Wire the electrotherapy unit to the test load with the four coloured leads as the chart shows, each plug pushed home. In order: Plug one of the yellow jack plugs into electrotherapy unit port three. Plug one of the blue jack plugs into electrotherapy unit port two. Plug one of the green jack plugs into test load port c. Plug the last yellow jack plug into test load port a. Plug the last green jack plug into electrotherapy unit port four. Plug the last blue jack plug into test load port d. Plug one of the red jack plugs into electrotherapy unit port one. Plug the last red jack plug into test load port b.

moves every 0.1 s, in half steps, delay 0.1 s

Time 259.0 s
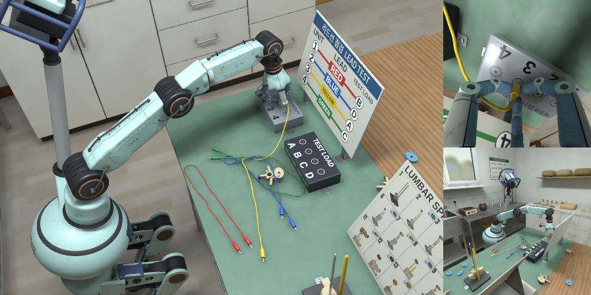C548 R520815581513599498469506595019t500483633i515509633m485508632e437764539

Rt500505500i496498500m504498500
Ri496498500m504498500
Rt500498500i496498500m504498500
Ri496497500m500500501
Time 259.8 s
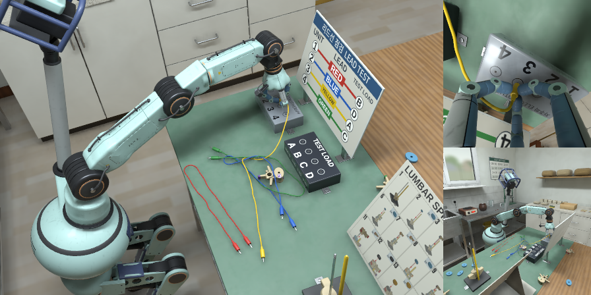C548 R520815581513599498469506595011t500483633i508504633m488507633e437764539

Rt500510495i490494491m512493492
Rt500510494i488493490m513493491
R500502500t500511493i485492488m514491489
R501506499t500512492i484491486m516490487
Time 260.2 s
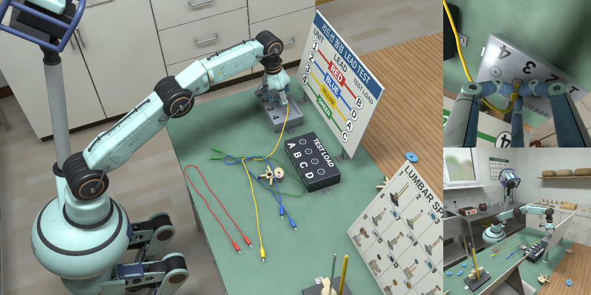C548 R520815581513599498469506595007t500486632i508505632m490506632e437764539

R501512499t500513491i482490484m518489485
R501518499t500515489i481489482m519488483
R503520500t500516488i479488480m521487481
R503522500
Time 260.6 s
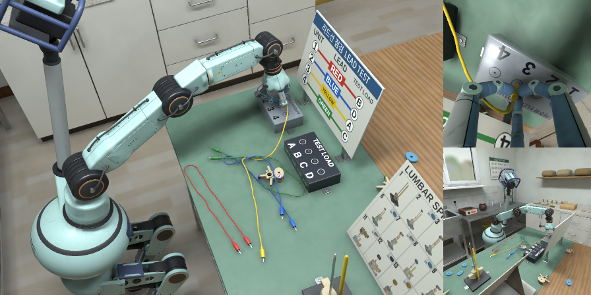C548 R520815581514599499469505595007t500487632i508505632m490506632e436763539

R503524500
R503524500
hold
hold
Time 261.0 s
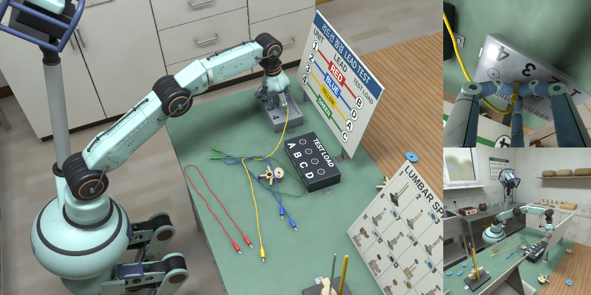C548 R520817581514599499469505595007t500487632i508505632m490506632e436762539

hold
R504516498t500515489i481488482m520488482
R504514498t500508494i489493490m512493490
Rt500498499i503501498m499500498
Rt500493501i510505501m492504501
Rt500492502i511506502m491504502
R500504500t500493502i510506502m491504502
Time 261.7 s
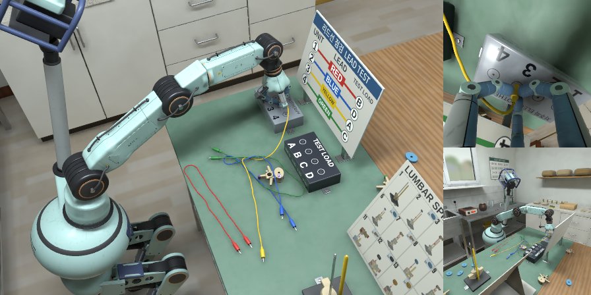C548 R520818580513599499469506595011t500484631i510506630m489507630e436763539

R500492500t500498501i504502501m496502501
R500484500m499500500
R501466501t500501500i499500500m501500500
R501446499500504500500i499500500
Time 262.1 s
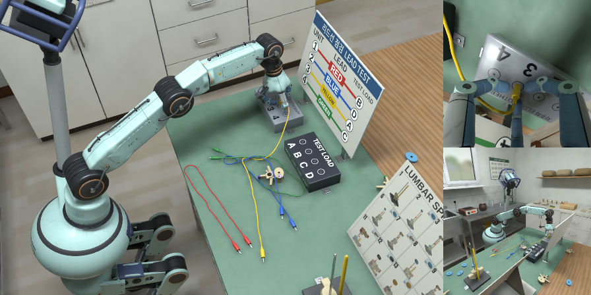C548 R520816580513599498469506595027t500479633i519511633m481511632e437764539

R500440482500522497500m501500500
R501450463498542496500
R501462448498558493500
R505484440498568490500
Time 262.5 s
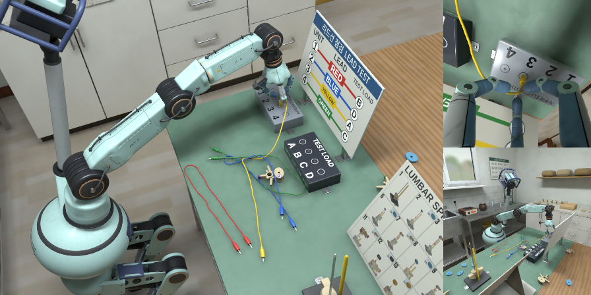C548 R521805577515599496485506599026t500479633i518511632m482511632e438765539

R499494432498572487500
R492502431499570486500
R485504424501572484500
R482504424502570483500
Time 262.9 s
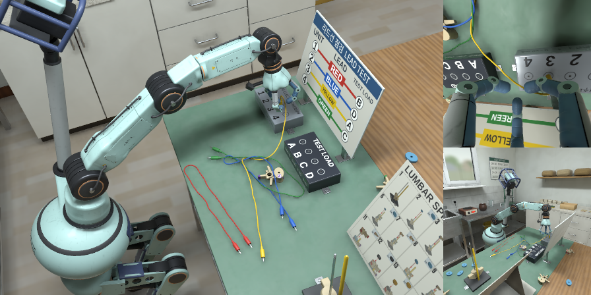C548 R520803560519597485543505590025t500479633i518511632m482511632e430747530

R480504423503570484500
R482504424505568483500
R487502424505570480500
R490500427506570481500
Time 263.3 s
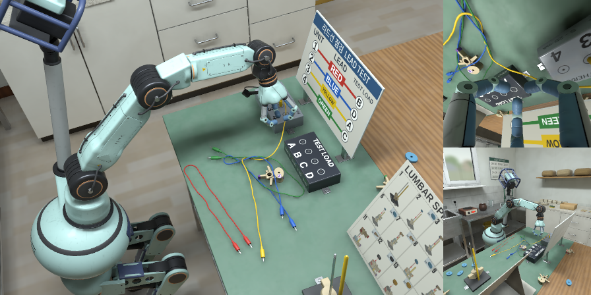C548 R517804543522595477583494555025t500479633i518511632m482511632e423737523

R495498428507568480500
R496498427506568478500
R496496427506570478500
R496498429506568478500
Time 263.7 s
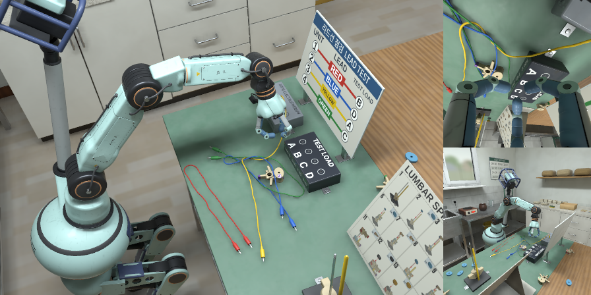C548 R516804526522593471597478506025t500479633i518511632m482511632e420733518

R493500427506568478500
R489502426506568476500
R483504423504570474500
R482506424503568476500
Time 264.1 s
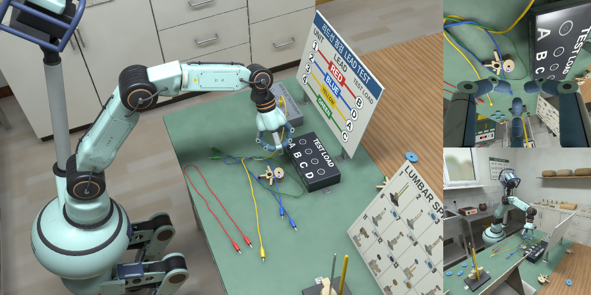C548 R514804510521591464582463456025t500479633i518511632m482511632e417730514

R479508425504568474500
R478508426504566474500
R475508426504566474500
R475508426503566473500
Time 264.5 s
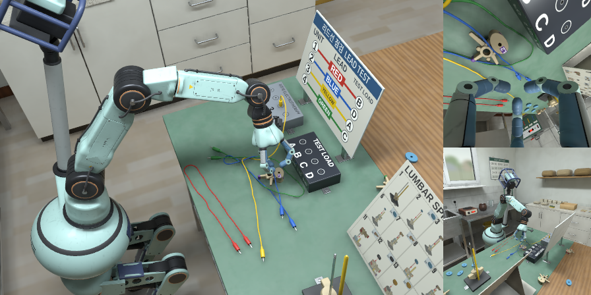C548 R510806495518589458547454425025t500479633i518511632m482511632e415728511

R476508425504568471500
R476508425504566471500
R476508425503566473500
R478506426503566473500
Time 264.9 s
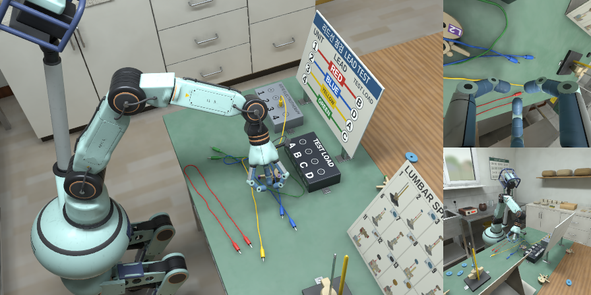C548 R505808478514587453495453412025t500479633i518511632m482511632e414726507

R478508429501564472500
R478508432500560473500
R480506439501554474500
R484506448500546479500
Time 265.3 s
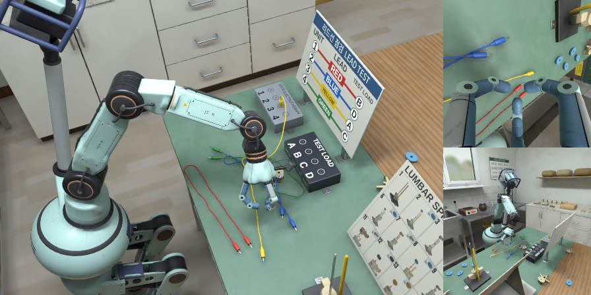C548 R499809461507586449441463428025t500479633i518511632m482511632e414726502

R486504458499538483500
R488504468501530487500
R489504477501522490500
R493502483500514494500
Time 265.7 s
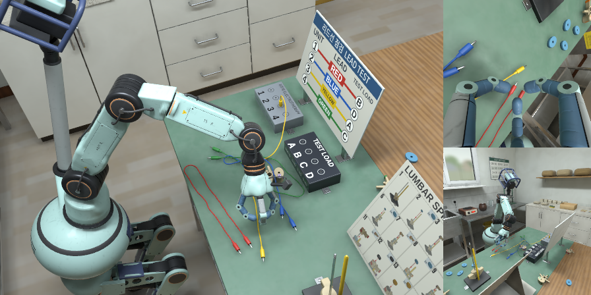C548 R497810453504586449421471446025t500479633i518511632m482511632e414727500

R497500492500508497500
hold
hold
hold
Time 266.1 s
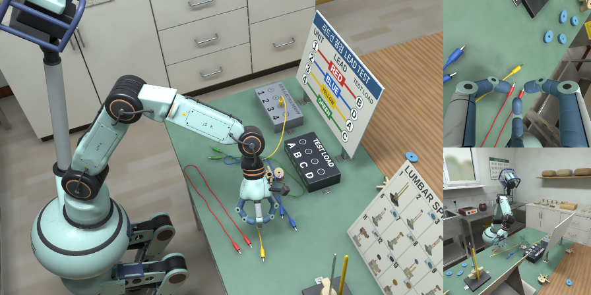C548 R496811451503586449417474451025t500479633i518511632m482511632e415727500

hold
R514500526
R527502554
R536504570
R538504577500498500500
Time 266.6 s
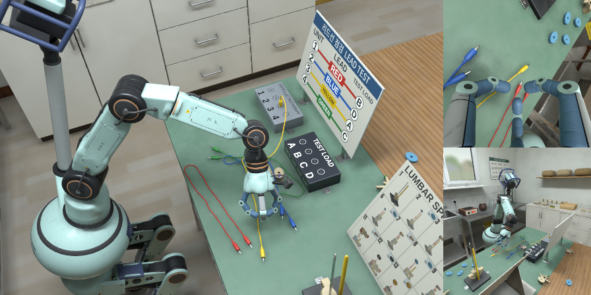C548 R499811458503586448417473451025t500479633i518511632m482511632e416728501

R538504577
R534504570
R529504561500500497500
R524504554
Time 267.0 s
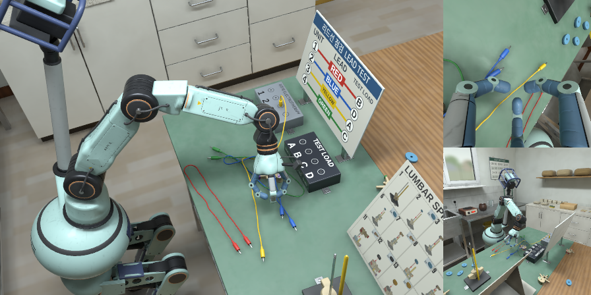C548 R507811474503585448417473451025t500479633i518511632m482511632e422732506

R519502544
R516504533
R511502523
R507500517
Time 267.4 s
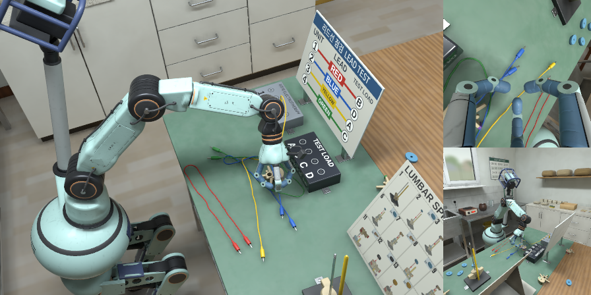C548 R511812483504585448417474451025t500479633i518511632m482511632e425735509

hold
R501502501
hold
R500500500
hold
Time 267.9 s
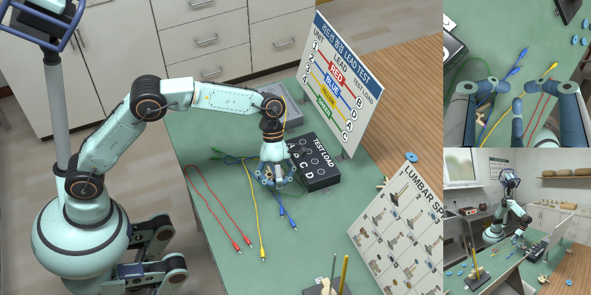C548 R512812485504585448417474451025t500479633i518511632m482511632e426736510

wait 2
R502514483
R502528467
R503538457500502500500
R503538457
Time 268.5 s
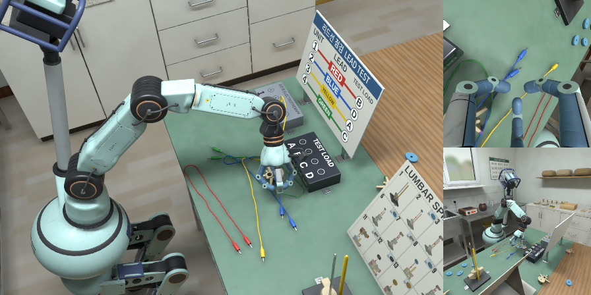C548 R512815481504585448417474451025t500479633i518511632m482511632e427737509

R504538463501502499500
R503538470
R502534477500502500500
R502528486
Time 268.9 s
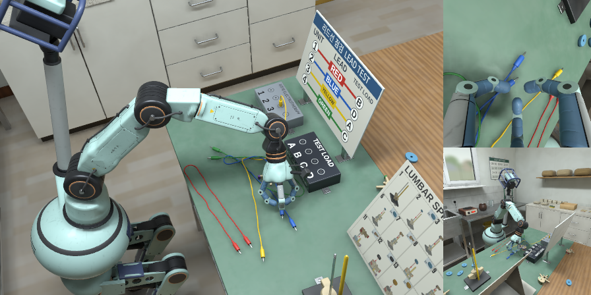C548 R513824473503586449416475452025t500479633i518511632m482511632e429740506

R501522493
R501516496
R501508499
R500504500
